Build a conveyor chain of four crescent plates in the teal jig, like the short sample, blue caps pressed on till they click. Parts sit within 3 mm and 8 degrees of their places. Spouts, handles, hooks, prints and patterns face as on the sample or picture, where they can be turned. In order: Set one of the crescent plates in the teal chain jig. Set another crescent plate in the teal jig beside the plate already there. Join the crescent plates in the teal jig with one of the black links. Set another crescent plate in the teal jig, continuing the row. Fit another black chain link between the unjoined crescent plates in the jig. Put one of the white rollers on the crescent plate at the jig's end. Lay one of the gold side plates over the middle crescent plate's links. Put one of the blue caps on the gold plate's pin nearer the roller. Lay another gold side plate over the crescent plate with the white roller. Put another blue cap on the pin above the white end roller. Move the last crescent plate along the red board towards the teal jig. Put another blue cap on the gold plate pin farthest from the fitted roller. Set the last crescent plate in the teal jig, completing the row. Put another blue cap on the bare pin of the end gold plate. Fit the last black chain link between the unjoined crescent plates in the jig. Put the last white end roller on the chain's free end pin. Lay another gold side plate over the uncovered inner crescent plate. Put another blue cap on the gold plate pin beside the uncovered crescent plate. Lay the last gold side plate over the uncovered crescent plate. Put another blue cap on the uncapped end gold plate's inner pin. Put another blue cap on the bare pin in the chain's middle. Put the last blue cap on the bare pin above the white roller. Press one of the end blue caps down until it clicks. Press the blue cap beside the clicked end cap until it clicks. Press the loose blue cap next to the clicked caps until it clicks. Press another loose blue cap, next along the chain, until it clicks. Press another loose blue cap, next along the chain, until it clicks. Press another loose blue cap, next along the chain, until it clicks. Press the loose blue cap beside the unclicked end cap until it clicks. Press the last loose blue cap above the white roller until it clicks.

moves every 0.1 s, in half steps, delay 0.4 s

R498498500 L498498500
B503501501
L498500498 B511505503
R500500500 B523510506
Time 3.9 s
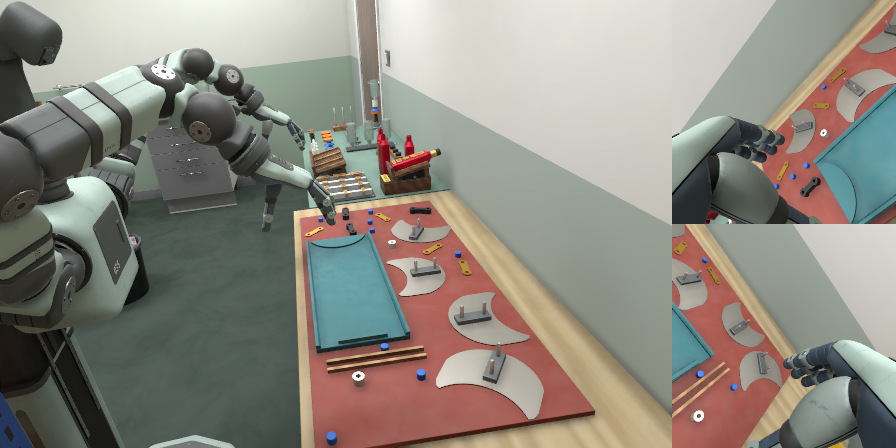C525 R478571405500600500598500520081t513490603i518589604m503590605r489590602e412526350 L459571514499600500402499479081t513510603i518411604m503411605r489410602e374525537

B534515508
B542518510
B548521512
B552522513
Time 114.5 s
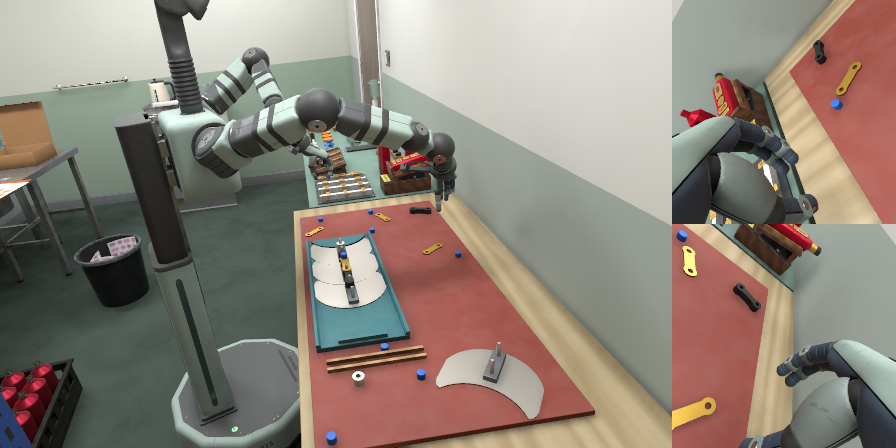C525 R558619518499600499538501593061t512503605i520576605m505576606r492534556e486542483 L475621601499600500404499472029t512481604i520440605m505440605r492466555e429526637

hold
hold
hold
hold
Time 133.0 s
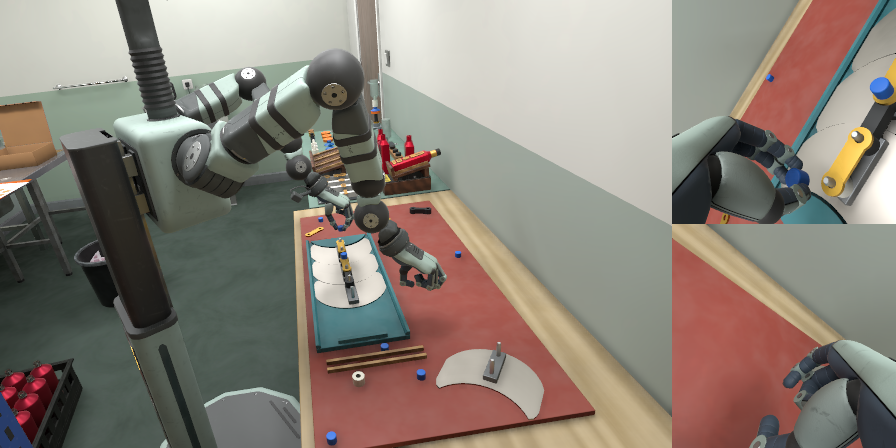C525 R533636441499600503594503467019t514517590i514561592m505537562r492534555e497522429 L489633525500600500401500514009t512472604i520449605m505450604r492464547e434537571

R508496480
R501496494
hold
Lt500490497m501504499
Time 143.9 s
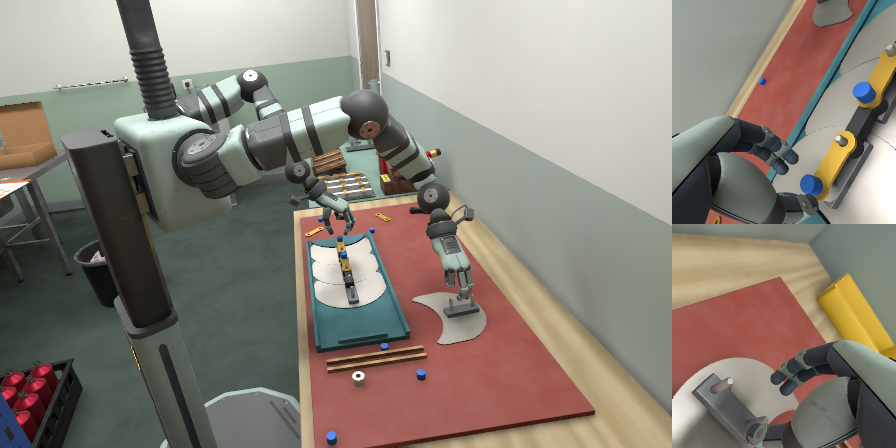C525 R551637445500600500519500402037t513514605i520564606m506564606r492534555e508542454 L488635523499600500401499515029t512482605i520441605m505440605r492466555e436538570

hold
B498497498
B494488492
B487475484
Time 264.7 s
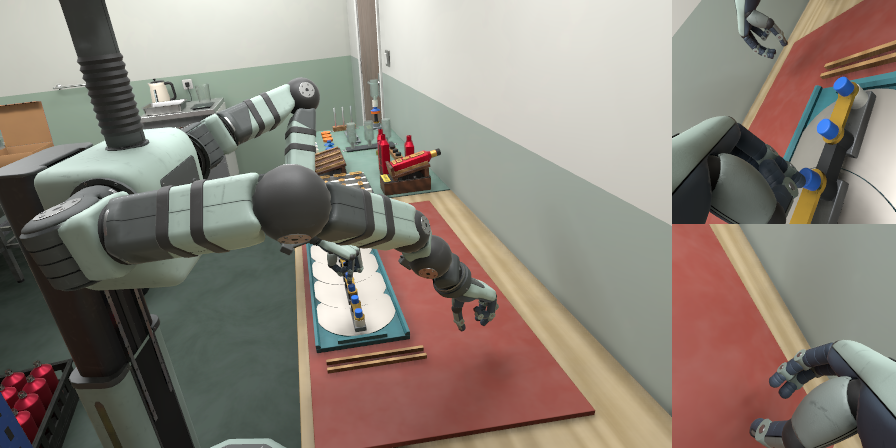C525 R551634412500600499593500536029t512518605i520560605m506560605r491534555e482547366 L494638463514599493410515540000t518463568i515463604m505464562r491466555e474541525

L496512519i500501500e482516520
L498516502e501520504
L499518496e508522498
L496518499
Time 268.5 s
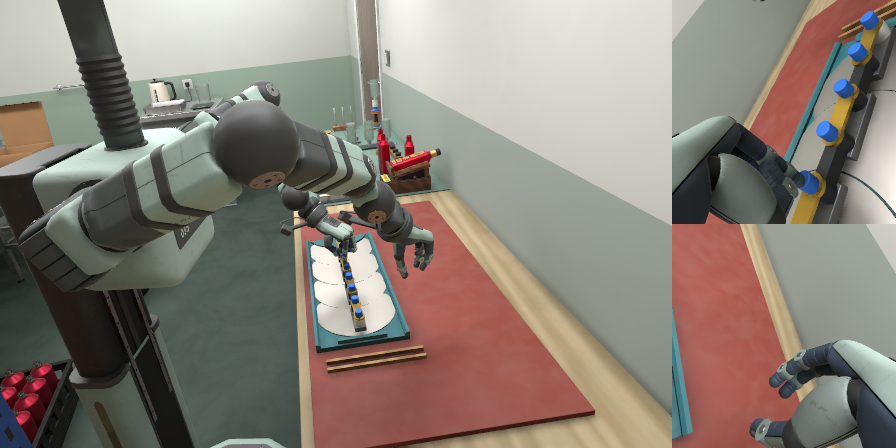C525 R524612431500600500576500564029t512518605i520560605m506560605r491534555e476528364 L491638487514599493410516540000t518463568i515462604m505464562r491466555e447544548

R425454546500478502500e487474515 L489496547502478500500
R444466534500484502500 L494506530
R462478522500488502500 L498514511
R482490510 L500518500500498500500
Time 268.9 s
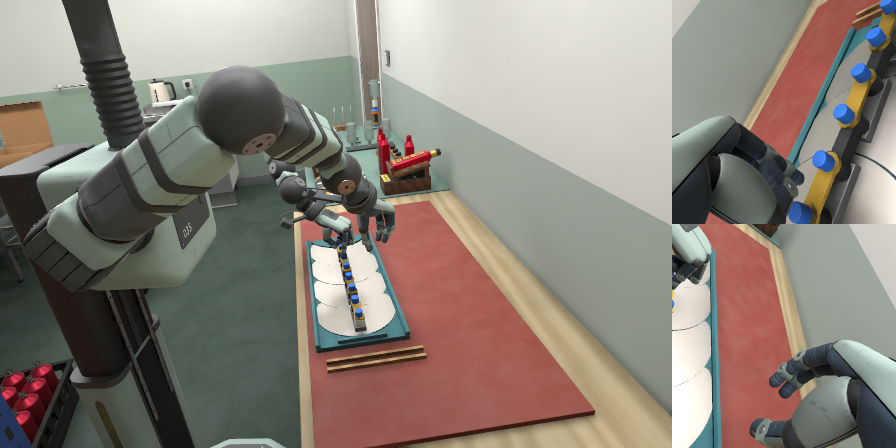C525 R510603442500600500565500576029t512518605i520560605m506560605r491534555e472519366 L491636493513599495407514534000t518463568i515459605m505464562r491466555e443539548

R493496504 L498520498
L492522500i499497501
L490526500
L490526502
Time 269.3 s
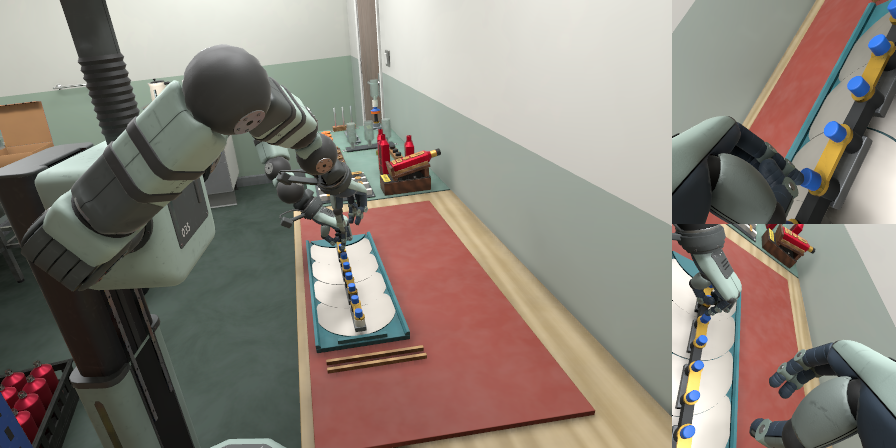C525 R498595450500600500554500584029t512518605i520560605m506560605r491534555e470515369 L490637500514599497404514524000t518463568i515459604m505464562r491466555e440538549

L490524502
L492508502i499495502
L493492505
L495484525i499496502
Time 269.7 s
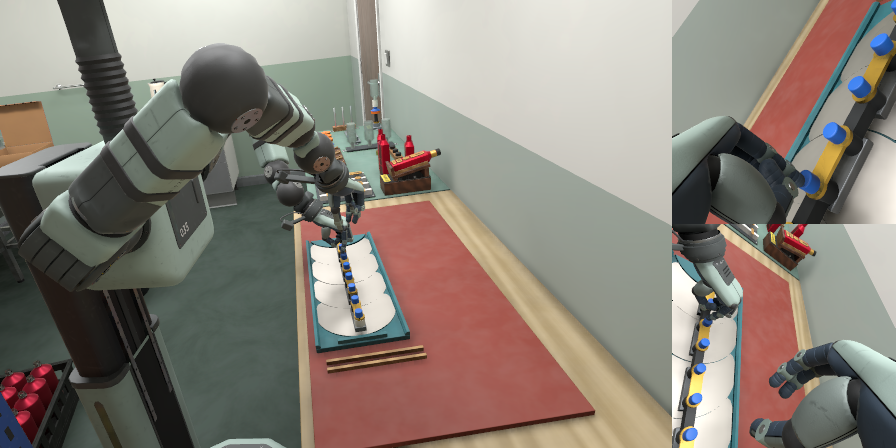C525 R497595450500600500554500584029t512518605i520560605m506560605r491534555e470514370 L490638500516599496404516523000t518463568i515462603m505464562r491466555e439542550

L493480546i500500501
L489486555i500502499e508452480
L489496549e509472486
L493508528i500502500
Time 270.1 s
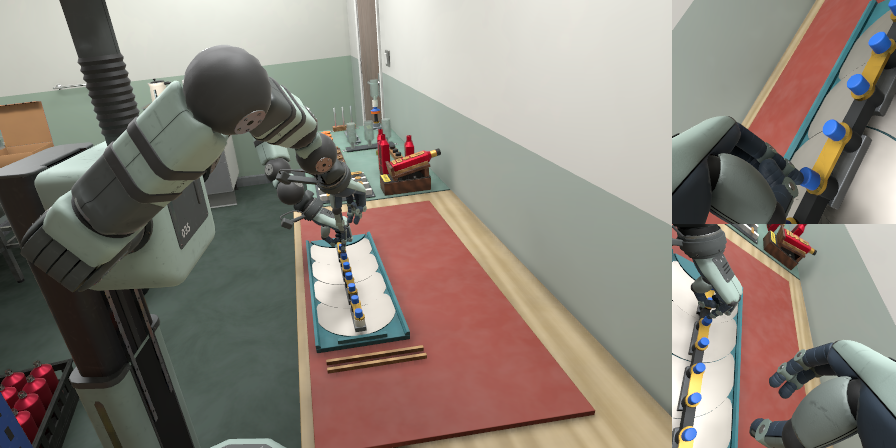C525 R498595451499600500554501584029t512518605i520560605m506560605r491534555e470515370 L490637501514599497404514524000t518463568i514458605m505464562r491466555e440539549

L498514511i500503499
L498518500i500502500
L496518499i500500501
L491520498
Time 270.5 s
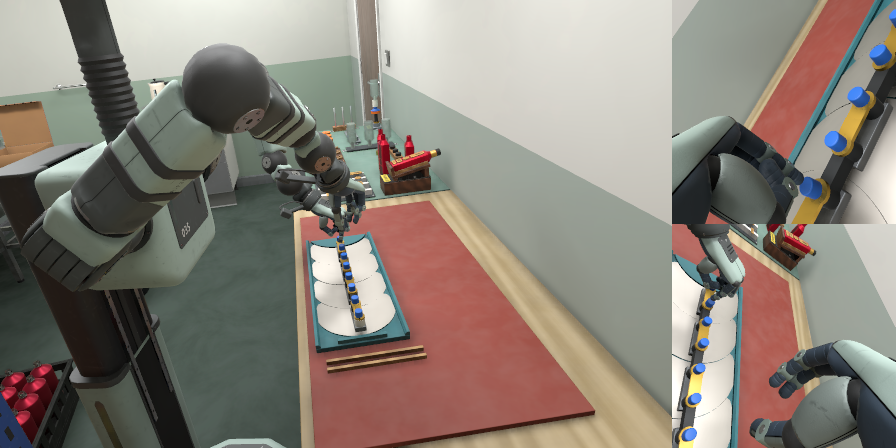C525 R497595450500600500554501584029t512518605i520560605m506560605r491534555e469514370 L488635512514599497404514524000t518463568i514459604m505464562r491466555e441530546

L492526500i499496501
L492526502i500497501
L494520501i499494502
L494506501i499493503
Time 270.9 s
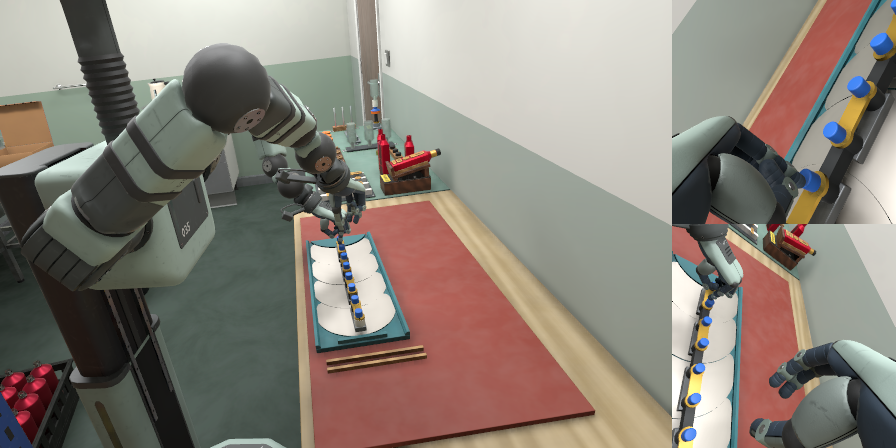C525 R497595450500600500554501584029t512518605i520560605m506560605r491534555e469514370 L489637512515599496404515523000t518463568i515463603m505464562r491466555e441533547

L495490505
L495482525
L493480546e516464478
L490488553i500501500e515474483
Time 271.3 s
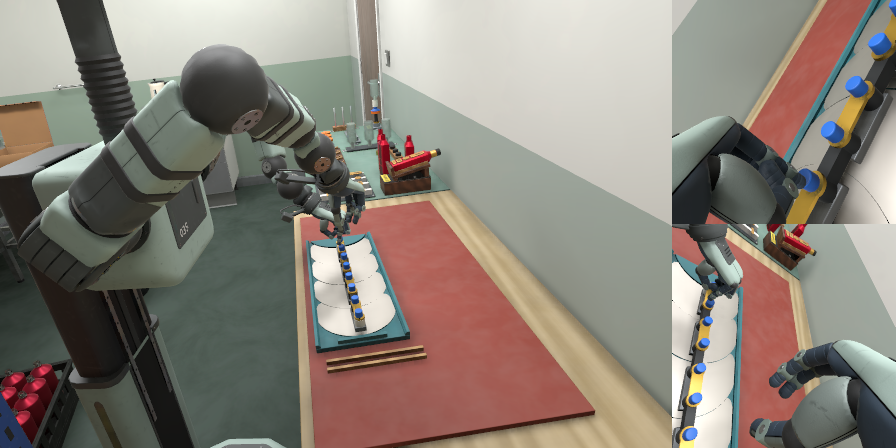C525 R497595450500600500554500584029t512518605i520560605m506560605r491534555e470515370 L489638512515599496404516523000t517464568i515464603m505464562r491466555e441534548

L491498549i500503499
L496506529
L498512511
L496518501
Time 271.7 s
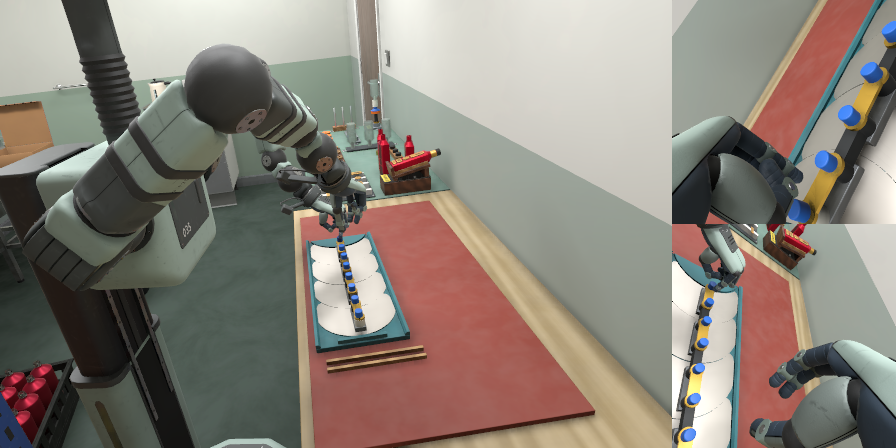C525 R497595451499600500554501584029t512518605i520560605m506560605r491534555e469514370 L488635519513599497404514524000t518463568i514457605m505464562r491466555e442528544

L496520499
L492522500i500501500
L490526500
L490528500i500499501
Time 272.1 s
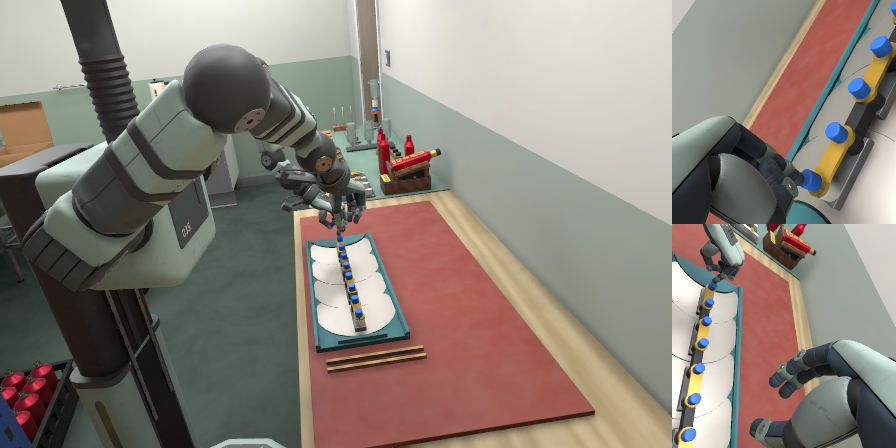C525 R497595451499600500554501584029t512518605i520560605m506560605r491534555e469514370 L487637524514599496404514524000t518463568i514460604m505464562r491466555e443528544

L492524502i499497501
L492508502i500497501
L492488502503502505500
L490468502503510505500i499497501
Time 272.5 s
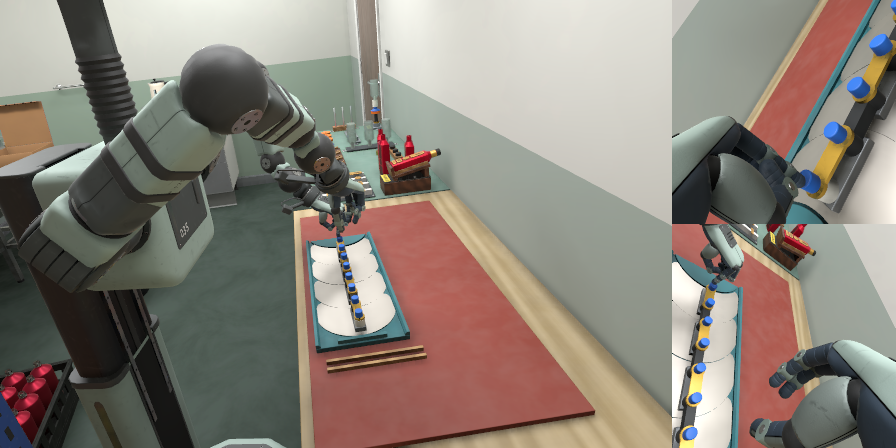C525 R497595450500600500554500584029t512518605i520560605m506560605r491534555e469514370 L488638524516599496404516523000t518463568i515463604m505464562r491466555e442530546

L484446503503520504500
R495496495502500498500 L475436507505534507500i499498501e522430447
L469434508508544511500i500501500e528432437
R497500496 L468434513509548513500i500501500e519440441
